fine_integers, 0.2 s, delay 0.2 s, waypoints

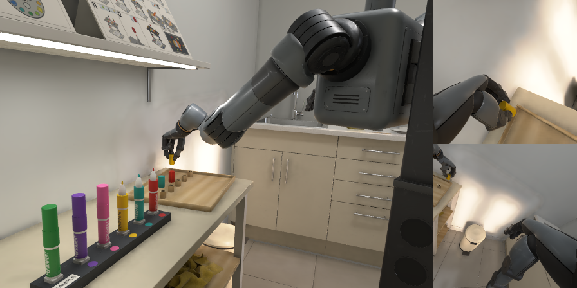R 380 -424 282, 0 -1 -100, 100 -1 0, 96, tips 17 -13 122, 29 106 123, 6 107 125, -18 107 121. L 738 79 75, 13 6 -99, -99 3 -13, 13, tips 17 -34 122, 25 -64 124, 6 -63 123, -13 -40 62. Base. Camera -230 814 358, 69 -70 -18, -71 -71 4
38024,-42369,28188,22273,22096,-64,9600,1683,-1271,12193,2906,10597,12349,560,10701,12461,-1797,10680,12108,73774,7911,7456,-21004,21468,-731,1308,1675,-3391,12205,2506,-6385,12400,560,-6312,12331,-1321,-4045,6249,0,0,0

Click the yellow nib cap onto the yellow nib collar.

37991,-42445,28192,22212,22228,-4,9600,1682,-1267,12195,2905,10594,12350,560,10697,12462,-1797,10676,12109,73493,8153,10768,-21070,21545,-716,0,2090,-6034,11000,2406,-4801,11825,560,-4881,11738,-1321,-4044,5953,13,79,-1
